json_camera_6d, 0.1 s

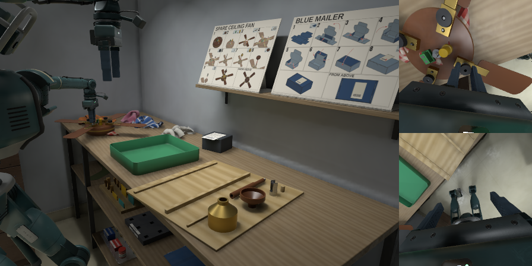R -236 -157 768, -1 96 27, 9 26 -96, 110. L -625 -75 1669, 0 96 26, -2 26 -96, 24. Base. Camera 477, 1 -96 -26
{"right": {"position": [-0.236, -0.157, 0.768], "rotation": [0.996, -0.018, 0.093, 0.094, 0.265, -0.960], "gripper": 0.110}, "left": {"position": [-0.625, -0.075, 1.669], "rotation": [1.000, 0.008, -0.015, -0.016, 0.264, -0.964], "gripper": 0.024}, "base": [0.000, 0.000, 0.000]}

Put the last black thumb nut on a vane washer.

{"right": {"position": [-0.236, -0.157, 0.768], "rotation": [0.996, -0.018, 0.093, 0.094, 0.265, -0.960], "gripper": 0.110}, "left": {"position": [-0.626, -0.069, 1.671], "rotation": [1.000, 0.007, -0.016, -0.017, 0.265, -0.964], "gripper": 0.000}, "base": [0.000, 0.000, 0.000]}
